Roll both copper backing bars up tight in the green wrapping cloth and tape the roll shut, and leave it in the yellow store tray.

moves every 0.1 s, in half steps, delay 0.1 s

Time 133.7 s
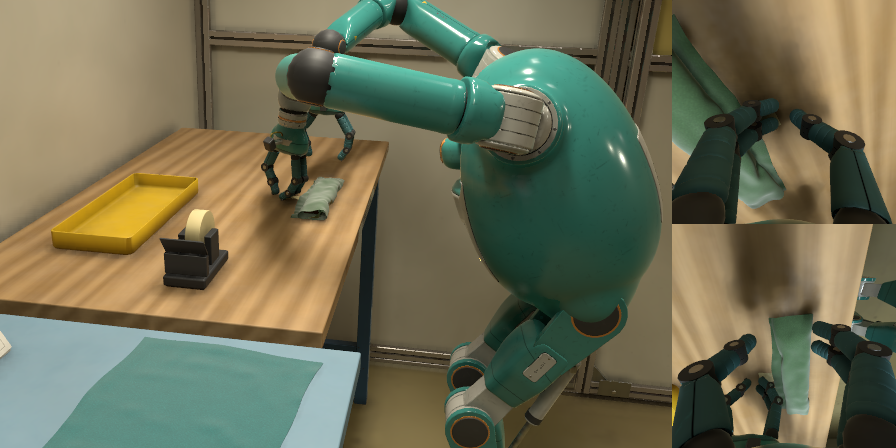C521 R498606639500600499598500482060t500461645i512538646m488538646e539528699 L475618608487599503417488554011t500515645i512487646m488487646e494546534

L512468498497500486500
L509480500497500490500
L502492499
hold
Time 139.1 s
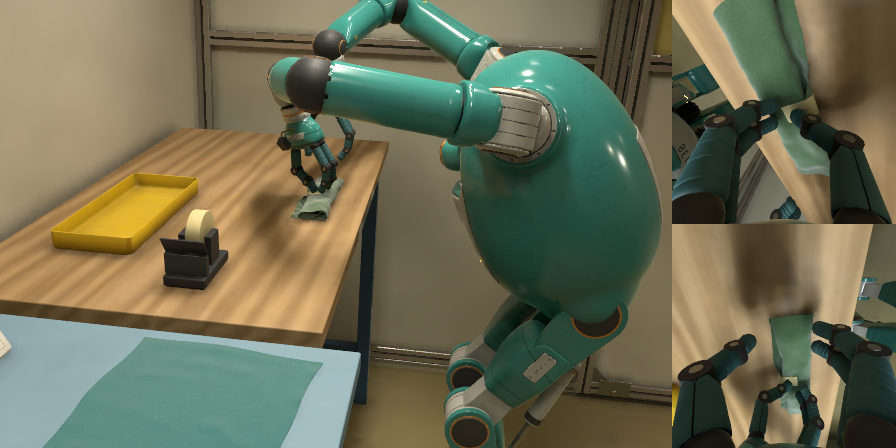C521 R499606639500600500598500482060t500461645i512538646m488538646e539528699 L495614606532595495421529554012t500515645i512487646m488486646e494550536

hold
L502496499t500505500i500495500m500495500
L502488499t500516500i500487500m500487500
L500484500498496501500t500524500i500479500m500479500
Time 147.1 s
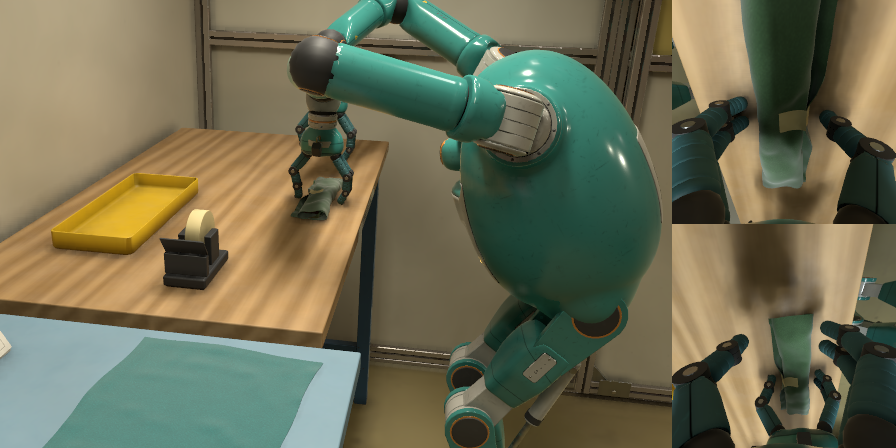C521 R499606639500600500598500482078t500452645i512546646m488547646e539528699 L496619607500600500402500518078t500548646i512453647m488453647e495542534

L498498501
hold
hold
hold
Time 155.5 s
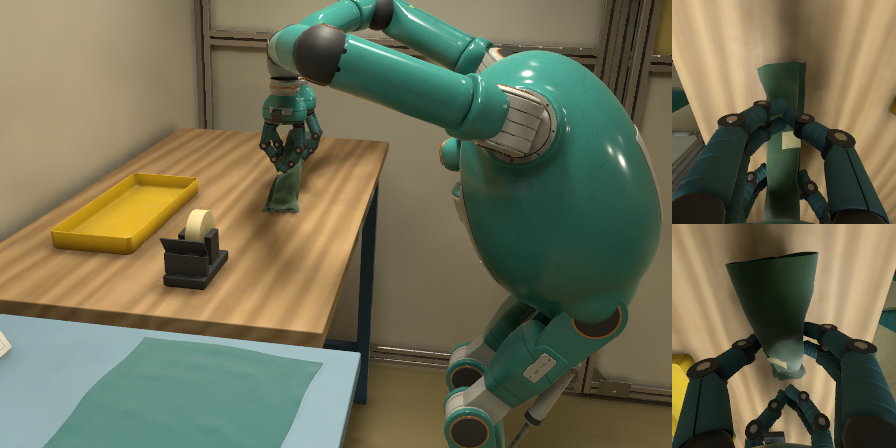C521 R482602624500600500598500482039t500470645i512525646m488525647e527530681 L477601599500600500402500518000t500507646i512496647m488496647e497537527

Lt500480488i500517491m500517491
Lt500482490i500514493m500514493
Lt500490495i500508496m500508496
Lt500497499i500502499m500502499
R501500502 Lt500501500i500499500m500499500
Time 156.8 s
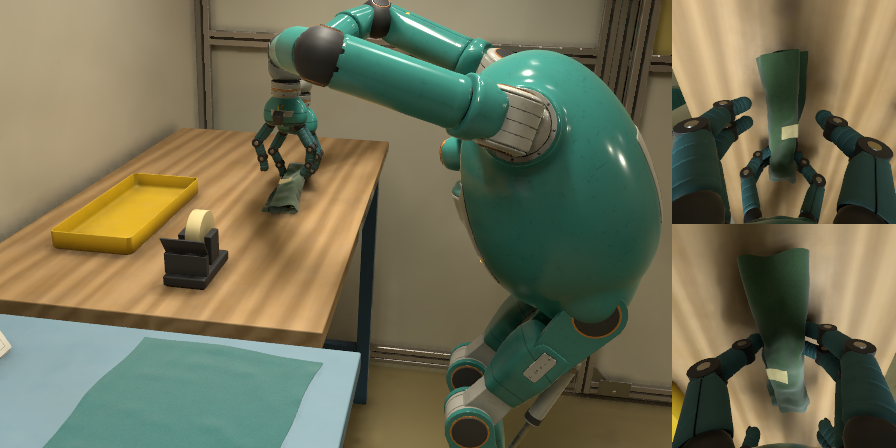C521 R482616629500600500598500482038t500469646i512525647m488524646e526536685 L477603602500600500402500518070t500544646i512457647m488457647e497538530

R502524503e497506499 L501504506
R500514500 L501502506
L500504504
hold
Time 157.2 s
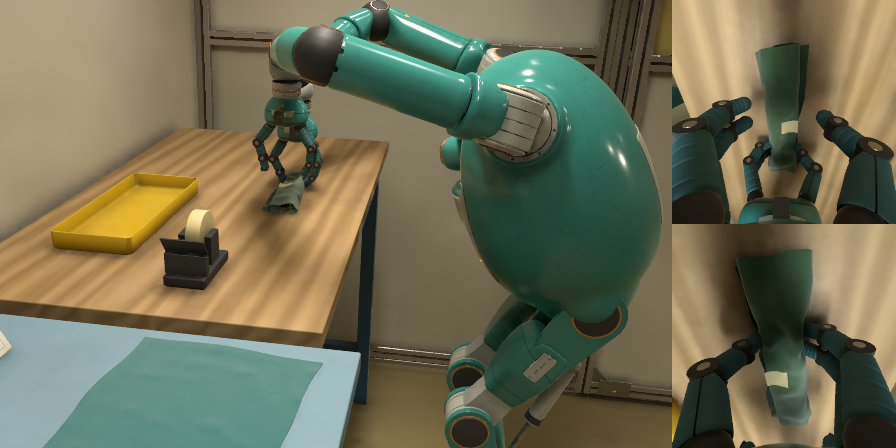C521 R482620629500600500598500482038t500469646i512524647m488523645e526537685 L478603603500600500402500518070t500544646i512457646m488457646e497538531

hold
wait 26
Rt500526491i500481494m500482495 Lt500495500i500505500m500505500
Rt500518494i500489496m500490497
Rt500504498i500503499m500504500 Lt500497500i500502500m500502500
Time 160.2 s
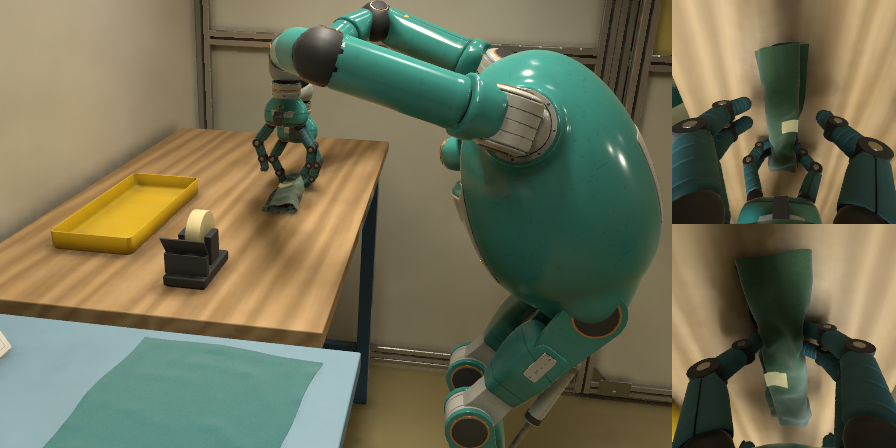C521 R482620629500600500598500482038t500469646i512524647m488523645e526537685 L478604603500600500402500518066t500543646i512459646m488459646e497538531

Rt500495500i500511500m500512501 Lt500490499i500507500m500507500
Rt500493500i500512500m500513501 Lt500497500i500502500m500502500
Rt500492500i500511500m500512501 Lt500499500i500501500m500501500
Rt500496500i500505500m500505500 Lt500504500i500498500m500498500
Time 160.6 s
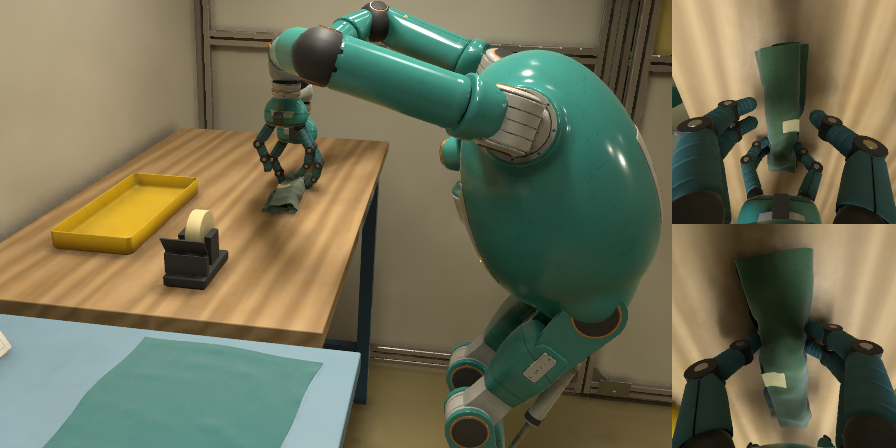C521 R483620629500600500598500482049t500466645i512532647m488532646e526537685 L477604603500600500402500518055t500536645i512464647m488464646e497538531

Rt500499500i500501500m500501500 Lt500503500
hold
L500504500
L505526502500496500500
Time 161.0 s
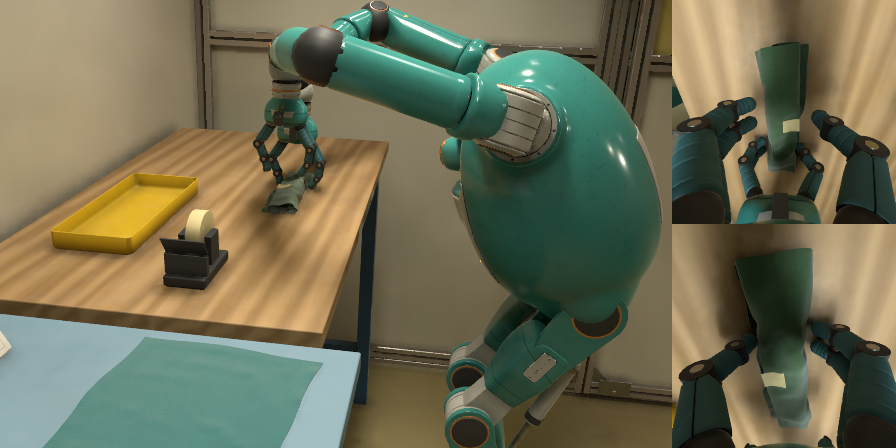C521 R483620629500600500598500482058t500462645i512537646m488537646e526537685 L478604603500600500402500518059t500539645i512462646m488462646e497538531

Rm500499500 L513548502500492500500
L510552501500492500500
R498502501500498500500 L505546502
R498502501500496500500 L500538500
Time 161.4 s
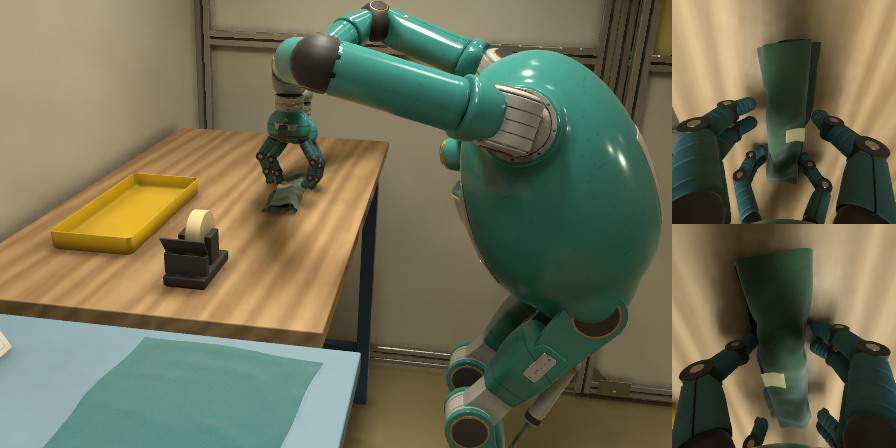C521 R483620629500600500598500482057t500462645i512536647m488536646e526537685 L479613604500600500401500513060t500539645i512462646m488462646e495542532

R497504499500496500500 L500532500
R497504499500496500500 L500526500e498508501
R498504501500496500500 L502520499e499502503
L500512500
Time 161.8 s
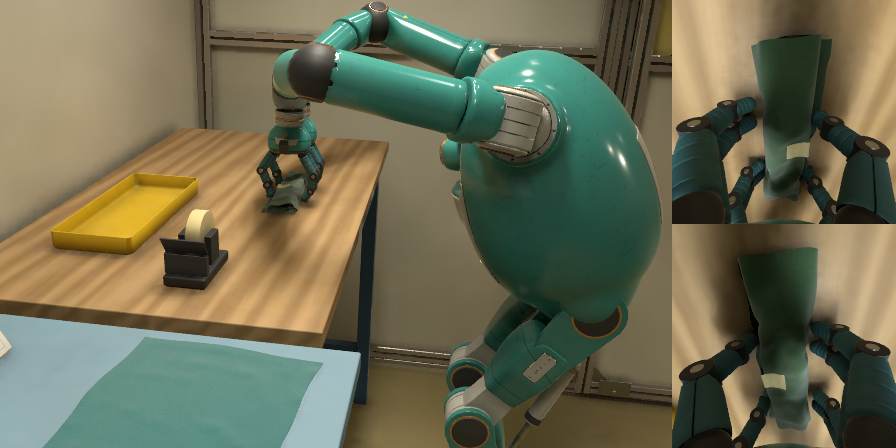C521 R482621629500600500599500485057t500462645i512536647m488536646e525538685 L479619604500600500401500513060t500539645i512462646m488462646e495544532

hold
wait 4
R498502501 Lm500499501
hold
L500504500500500500500
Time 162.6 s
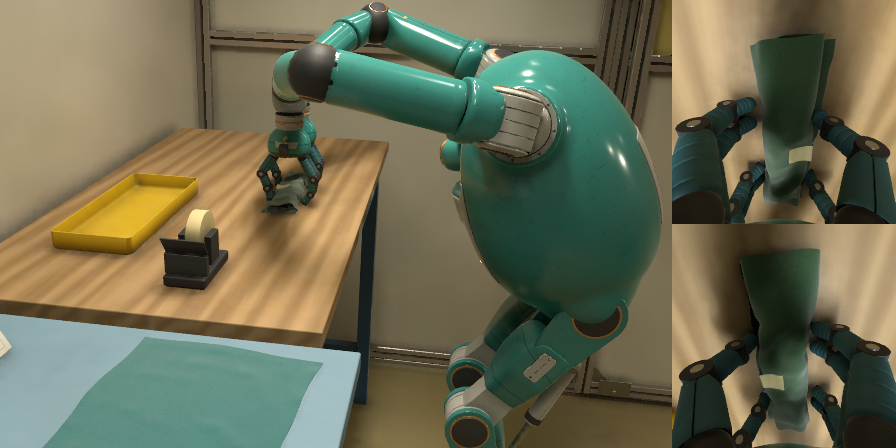C521 R482621629500600500599500486057t500462645i512537646m488536646e525538685 L479620604500600500401500513060t500539645i512462646m488462646e495544533

R500502500 Li500499501
hold
Rt500505500i500495500m500495500 Lt500495500i500505500m500505500
R498502501 L498504501
Rt500505500 Lt500495500i500505500m500505500
R496504500t500505500i500495500m500495500 L496502500t500495500i500505500m500505500
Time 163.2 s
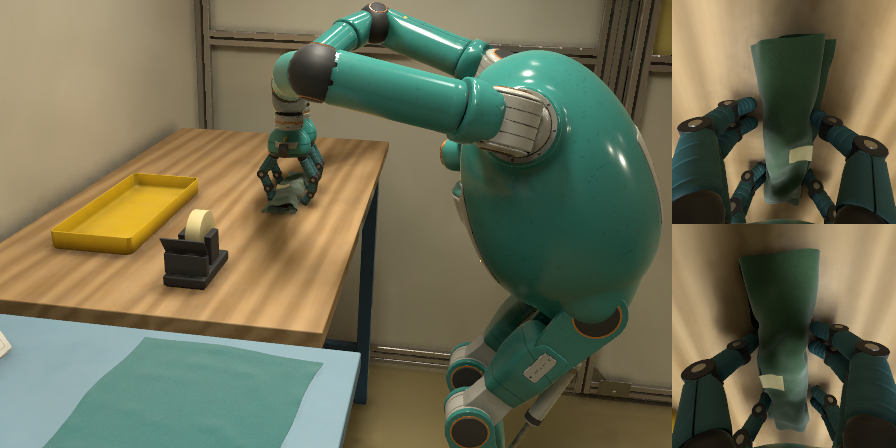C521 R482621629500600500599500486052t500465645i512535646m488533646e525538685 L479620604500600500401500514056t500537645i512464647m488464647e495545533

Rt500505500i500495500m500495500 L496502500t500495500i500505500m500505500
Rt500505500 L496502500t500495500i500505500m500505500
Rt500505500i500495500m500495500 Lt500495500i500505500m500505500
Rt500505500i500495500m500495500 Lt500495500i500505500m500505500
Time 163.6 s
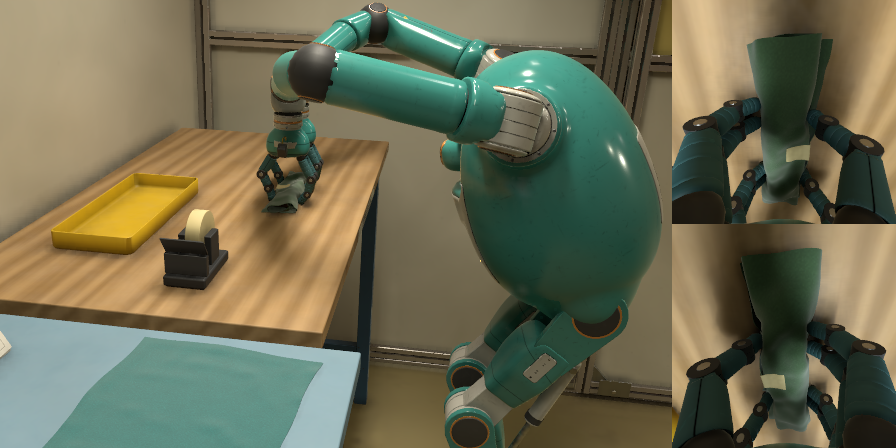C521 R482621629500600500599500486044t500470645i512532646m488530646e525538685 L479620604500600500401500513047t500533646i512469647m488468647e495545533

Rt500505500i500495500 Lt500495500i500505500m500505500
Rt500501500i500495500 Lt500494500i500505500m500505500
Ri500495500m500494500 Li500505500m500505500
Ri500494500 Lt500499500i500506500m500505500
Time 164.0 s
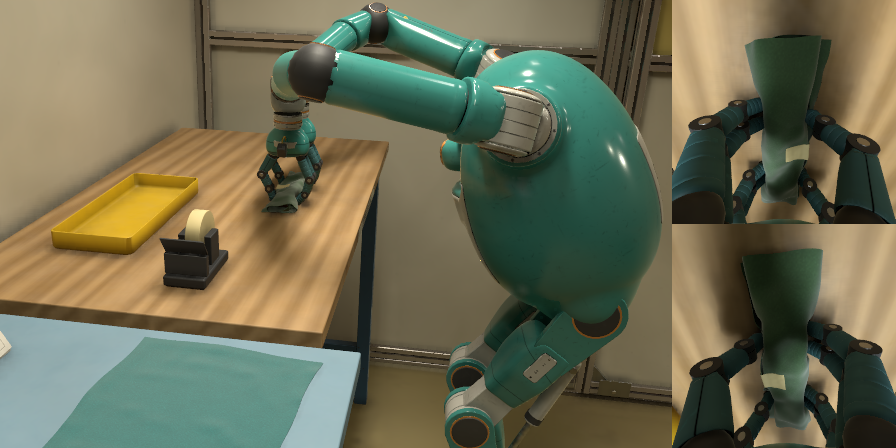C521 R482621629500600500599500486042t500471646i512529647m488529647e525538685 L478619604500600500401500513040t500531646i512473647m488473647e495545533

Rm500498500 L499504498t500499499m500506499
R497506502i500494499m500499499 Li500507499m500506499
Ri500493499 L497504499m500506499
Lt500498499i500507499
Rt500501500 Lt500499500m500506500
R497502502 L496500500
R497494502m500499500 L496494500t500499500m500506500
R497488502t500505499i500496499m500497500 L496488500i500507499m500507499
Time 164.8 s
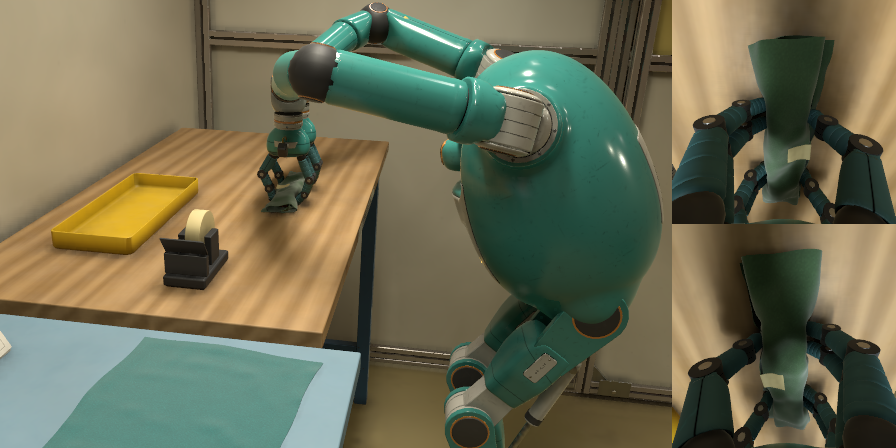C521 R482621629500600500599500486042t500470646i512528647m488529646e525538684 L479619604500600500401500514040t500533646i512476647m488476648e495545533

R498484501t500515496i500489497m500490498 L497482499m500508499
R500480500t500525491i500482494m500483495 L500480500t500498499i500507499m500509498
R502478499t500528489i500479493m500481494 L500482500t500498499i500507499
R501482497 L500484500t500498499m500503498
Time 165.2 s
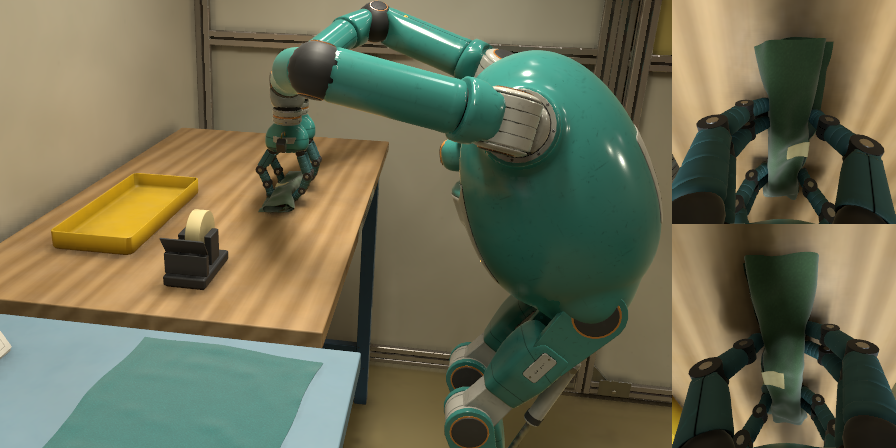C521 R481618630500600500599500486039t500471646i512527647m488526646e526537685 L478616604500600500401500514039t500535646i512480647m488479648e495543533

R501490497 Lt500499500i500506500m500502499
R500490500 Li500505500
Li500505500
R502494499500498500500 Li500506500
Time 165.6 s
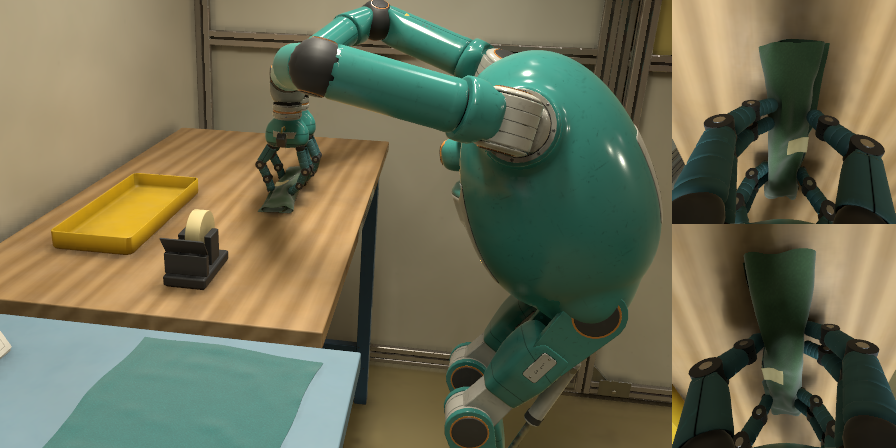C521 R481616629500600500599500486039t500471646i512527647m488526646e526536685 L478614604500600500401500513033t500534646i512486647m488482647e495542532

Li500506500
L500502500i500506500
Li500506500
Ri500479493 Li500507499
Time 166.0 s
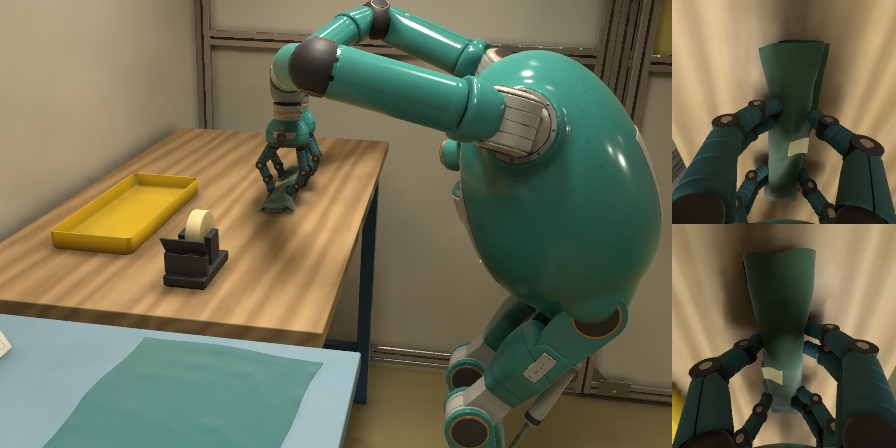C521 R481616629500600500599500486037t500472645i512527647m488525646e526536685 L478615604500600500401500513030t500534646i512492647m488482647e495542532

Li500507499
R502496499 Lt500494499i500505498m500505499
Lt500484496i500510494m500512496
Lt500475492i500517490m500518493
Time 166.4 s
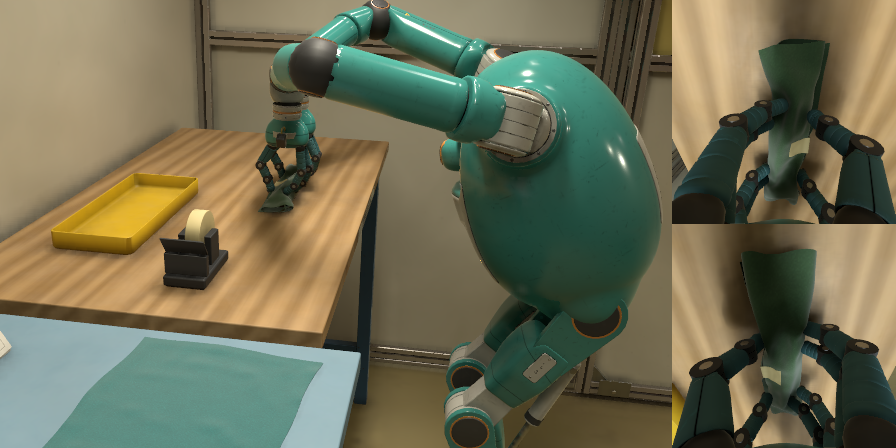C521 R481616629500600500599500486037t500473645i512527647m488525646e526536685 L478615604500600500401500513027t500533646i512497647m488482647e495542533

Lt500476492i500517491m500519493
Li500513494m500518493
Lt500487495m500517493
Lt500487495i500511495m500514495
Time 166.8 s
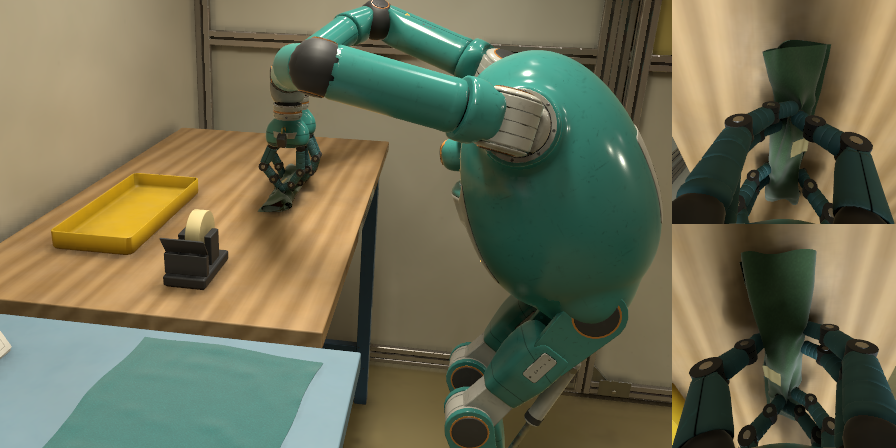C521 R481616629500600500599500486036t500472645i512527647m488525646e526536685 L478615604500600500401500514000t500516642i512506642m488493644e495542532

L500500500t500486495
Lt500486494
Lt500485494m500513494
Lm500514493
Lt500485493
Lt500485493
Lt500490495i500503497m500507496
Lt500506501i500481503m500487502
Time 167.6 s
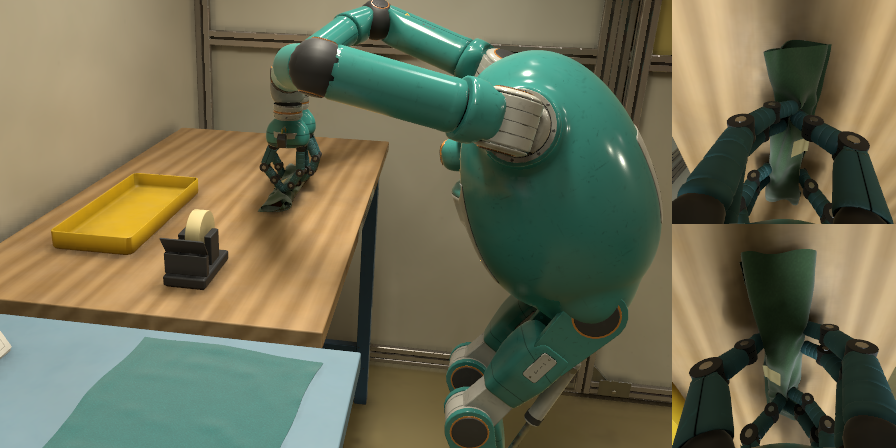C521 R481616629500600500599500486036t500472645i512527647m488525646e526536685 L479615604500600500401500514000t500515643i512506643m488496644e495542532

L497500499t500522503i500459504m500469503
Lt500526503i500462504
Lt500522502m500469501
Lt500510500i500483499m500484499
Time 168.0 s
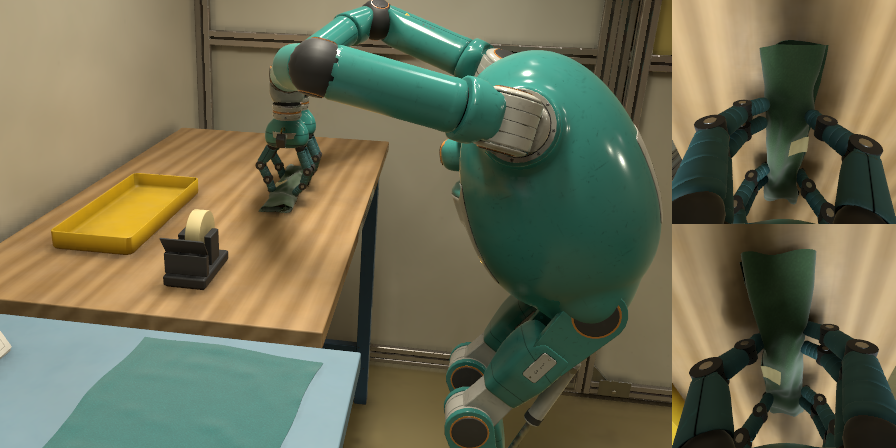C521 R482616629500600500599500486036t500473645i512527647m488525646e526536685 L478615604500600500401500513047t500535645i512472647m488470647e495542532

Lm500493499
hold
hold
Li500499500
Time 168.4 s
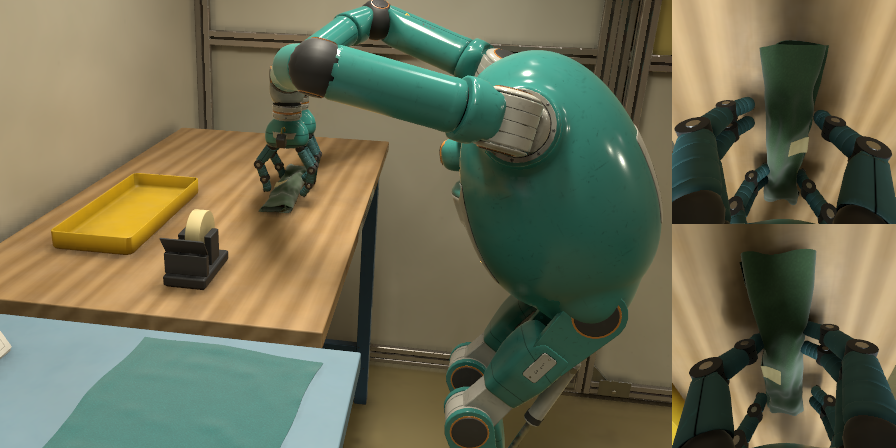C521 R481616629500600500599500486036t500473645i512527647m488525646e526536685 L478615604500600500401500513064t500541645i512460646m488460646e495542532

hold
L501498502
hold
L502496499
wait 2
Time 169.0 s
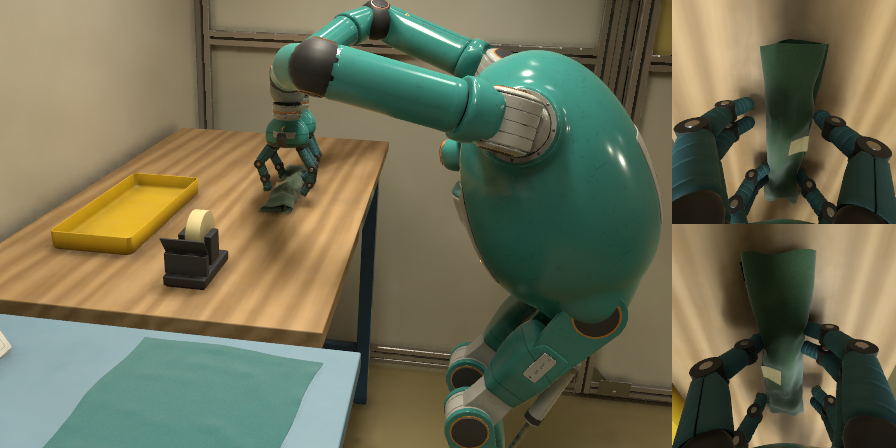C521 R481616629500600500599500486036t500473645i512527647m488525646e526536685 L478614604500600500401500513064t500541645i512460646m488460646e495542532

L500498500
hold
L500496500
hold
hold
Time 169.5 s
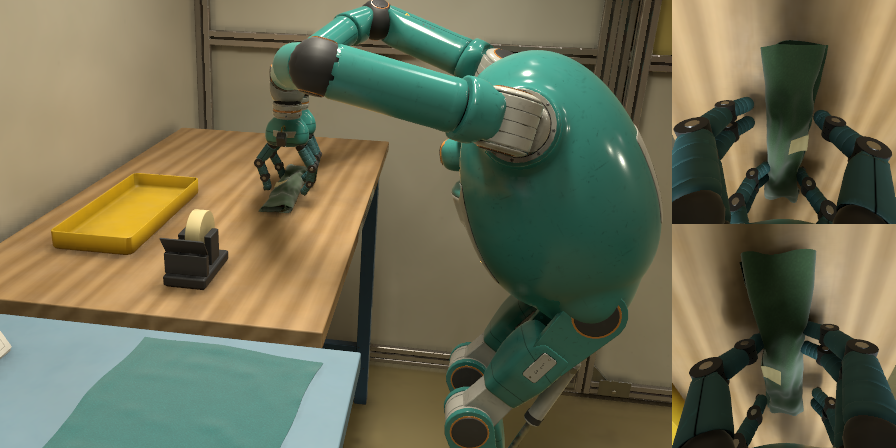C521 R481616629500600500599500486036t500473645i512527647m488525646e526536685 L478614604500600500401500513064t500541645i512460646m488460646e495542532

L500498500
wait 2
L502498499
L502496499
hold
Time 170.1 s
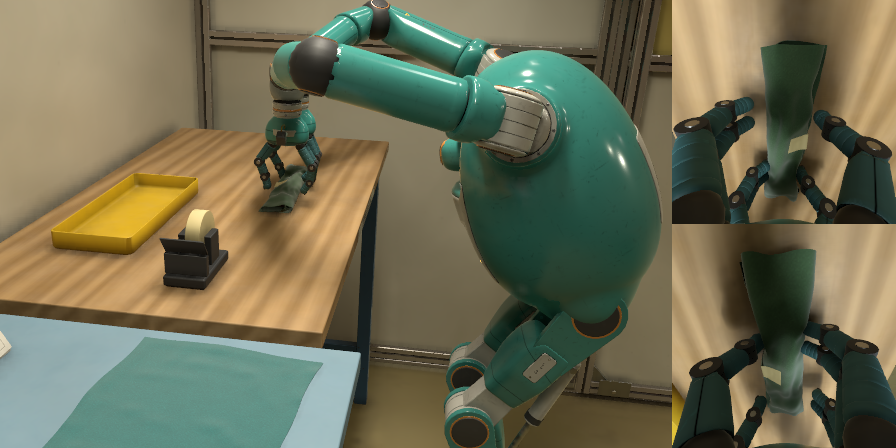C521 R481616629500600500599500486036t500473645i512527647m488525646e526536685 L478613604500600500401500513064t500541645i512460646m488460646e495542532

L500498500
hold
hold
R502502499
R502510499
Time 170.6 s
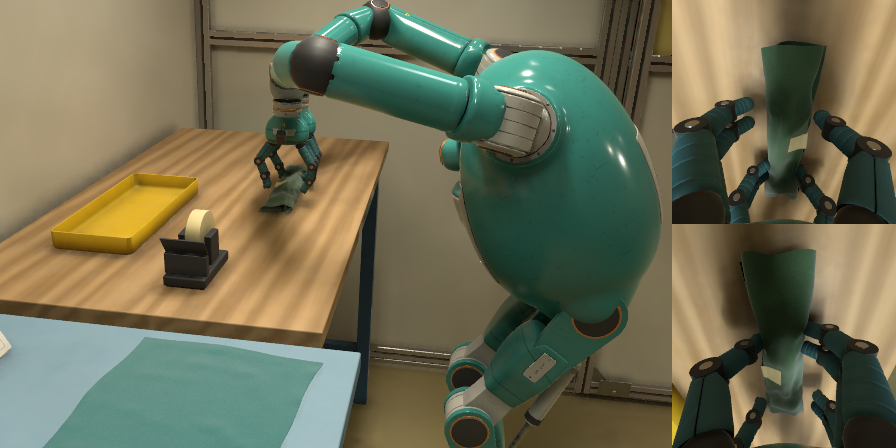C521 R481616629500600500599500486036t500473645i512527647m488525646e526536685 L478613604500600500401500513064t500541645i512460646m488460646e495542532

R502514499
R500512500
R500506500
R500504500
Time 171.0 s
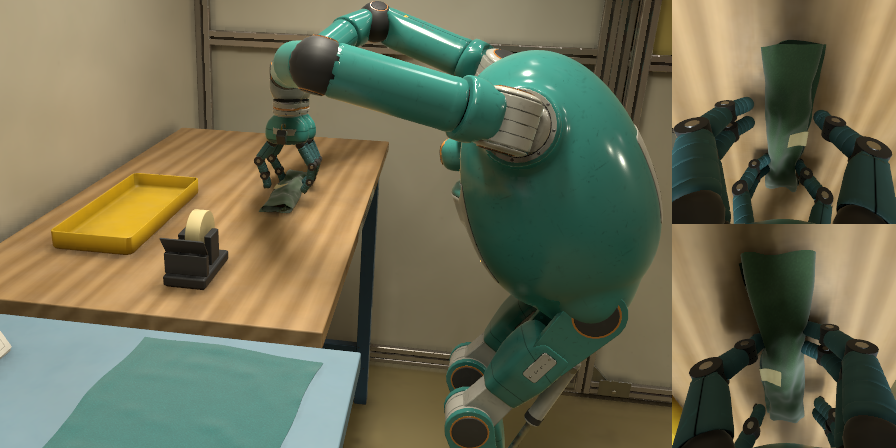C521 R482619629500600500599500486036t500473645i512527647m488525646e526537685 L478613604500600500401500513064t500541645i512460646m488460646e495541532

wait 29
R500504500500500500500m500483495 Lt500502500i500498500m500498500
Rt500517494i500487496m500490497
Rt500501499i500500499m500503500
R500502500t500490500i500510500m500512501
Rt500488500i500511500m500513501
Rt500488501i500511500
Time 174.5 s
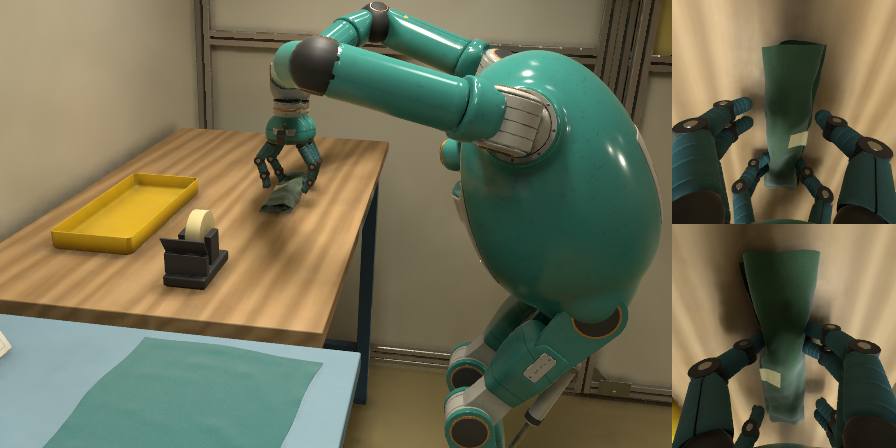C521 R482619629500600500599500486041t500471645i512529647m488528646e526538685 L478613604500600500401500513068t500543645i512459646m488458646e495542532

Rt500494500i500505500m500505500
Rt500499500m500501500
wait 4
L494502501500504500500
L489506501500506500500
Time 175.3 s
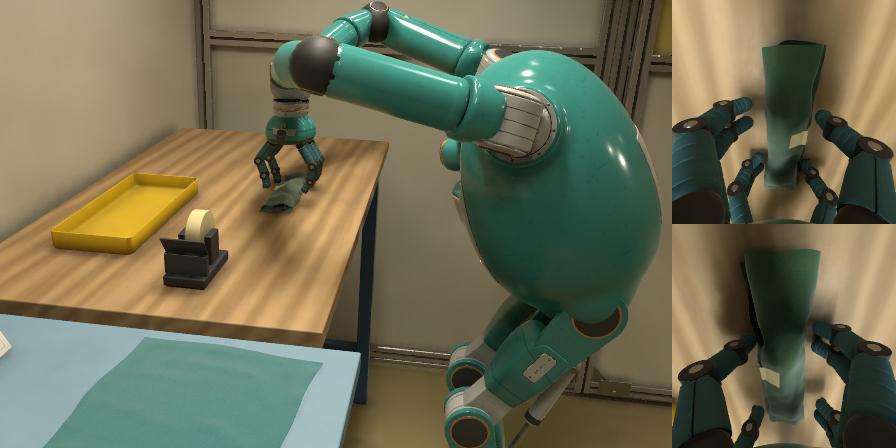C521 R482619629500600500599500486061t500461645i512538647m488538647e526538685 L478613604500600500401500513068t500543645i512458646m488458646e495542532

R500504500 L492514502500504500500
R500506500500502500500 L497518502
R500508500 L500520500
R498506501500504500500 L500520500
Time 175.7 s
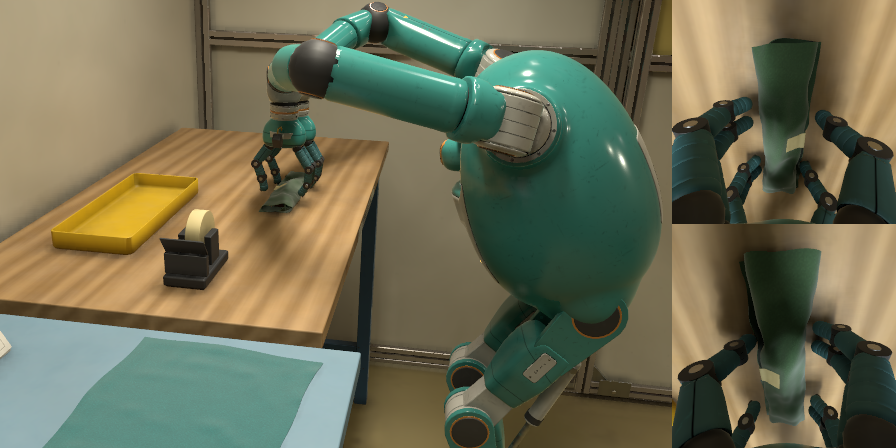C521 R482620629500600500599500486061t500461645i512538647m488538647e525538685 L477615604500600500401500516068t500543645i512458646m488458646e495543533

R498506501 L500520500
R499506498 L500518500
R500504500500502500500 L500512500
hold
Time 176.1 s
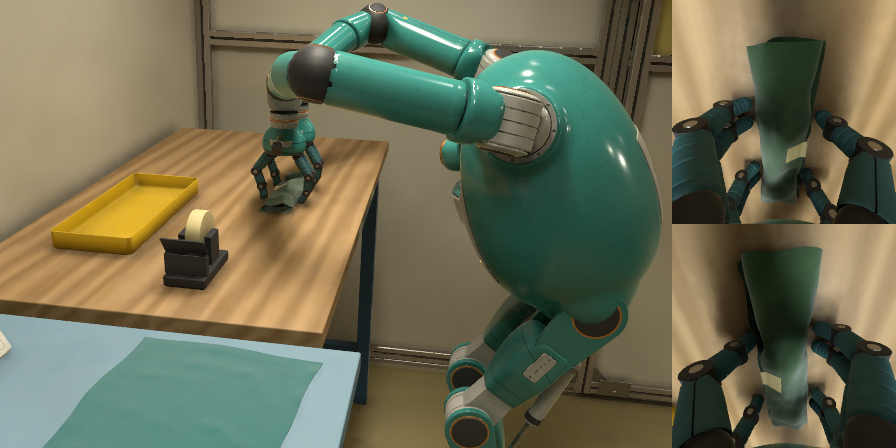C521 R481621629500600500599500484061t500461645i512538647m488538647e525539685 L477619604500600500401500516068t500543645i512458646m488458646e494545533

hold
Rt500504500i500496500m500496500 L502504499t500496500i500504500m500504500
R500502500t500505500i500495500m500495500 Lt500495500i500505500m500505500
Rt500505500m500495500 L502502499t500495500i500505500
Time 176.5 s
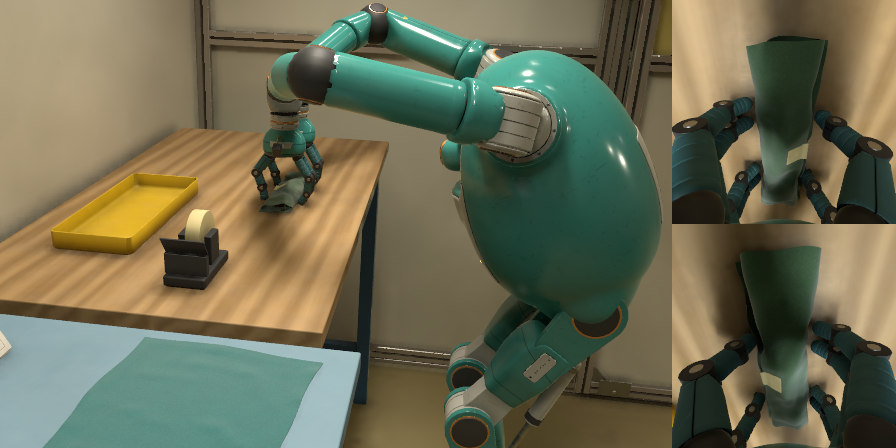C521 R481621629500600500599500483056t500463645i512537647m488536647e525539685 L477620604500600500401500516064t500540645i512460646m488459646e494546533

Rt500505500i500495500m500495500 L502502499t500495500i500505500m500505500
Rt500505500i500495500m500495500 Lt500495500i500505500m500505500
Rt500505500i500495500m500495500 L500502500t500495500i500505500m500505500
R500504500t500505500i500495500m500495500 Lt500495500i500505500m500505500
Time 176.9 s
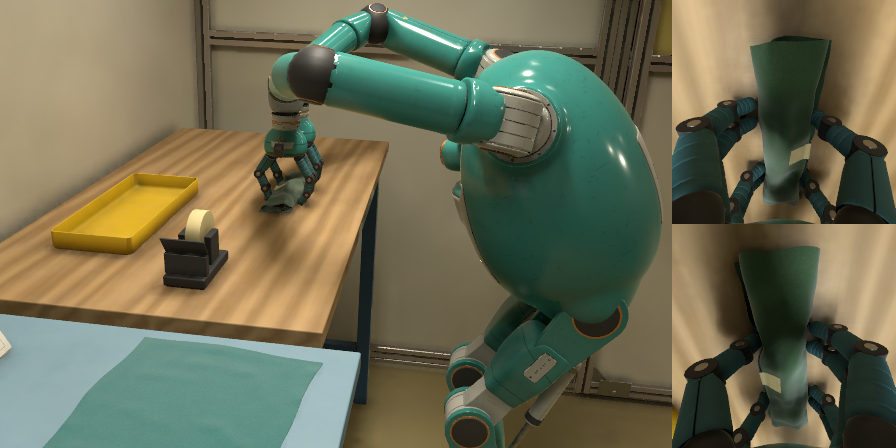C521 R482621629500600500599500483048t500468645i512534647m488531647e525539685 L477620604500600500401500516055t500536645i512463646m488463646e494546533

Rt500505500i500495500m500495500 Lt500495500i500505500m500505500
Rt500505500i500495500m500495500 Lt500495500i500505500m500505500
Rt500505500i500495500m500495500 Lt500495500
Rt500506500i500495500 Lt500495500i500504501m500504501
